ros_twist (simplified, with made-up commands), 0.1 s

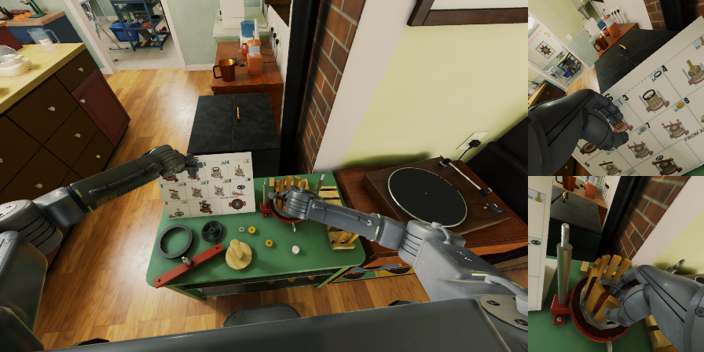R 498 -135 154, 13 23 -96, 84 -54 -1, 20, tips 12 23 104, 20 56 105, 5 56 105, -8 33 53, -18 34 47. L 612 208 227, 1 -5 -100, -100 -6 -1, 20, tips 12 -23 105, 20 -55 106, 5 -56 105, -8 -33 56, -18 -33 50. Base. Head -6 52. Camera 130 -7 788, 62 -6 -78, -10 -99 0

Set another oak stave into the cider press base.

right_twist: {linear: {x: -0.076, y: -0.162, z: 0.052}, angular: {x: 0.01, y: -0.01, z: 0.35}}
right_gripper: {position: 0.024}
right_thumb: {thumb_x: 0.000, thumb_y: 0.000, thumb_z: 0.000}
right_index: {index_x: 0.000, index_y: 0.000, index_z: 0.000}
right_middle: {middle_x: 0.000, middle_y: 0.000, middle_z: 0.000}
right_ring: {ring_x: 0.000, ring_y: 0.000, ring_z: 0.000}
right_little: {little_x: 0.000, little_y: 0.000, little_z: 0.000}
left_twist: {linear: {x: 0.000, y: 0.004, z: -0.001}, angular: {x: 0.00, y: 0.00, z: 0.00}}
left_gripper: {position: 0.020}
left_thumb: {thumb_x: 0.000, thumb_y: 0.000, thumb_z: 0.000}
left_index: {index_x: 0.000, index_y: 0.000, index_z: 0.000}
left_middle: {middle_x: 0.000, middle_y: 0.000, middle_z: 0.000}
left_ring: {ring_x: 0.000, ring_y: 0.000, ring_z: 0.000}
left_little: {little_x: 0.000, little_y: 0.000, little_z: 0.000}
cmd_vel: {linear: {x: 0.000, y: 0.000}, angular: {z: 0.00}}
head: {pan: 0.00, tilt: 0.00}
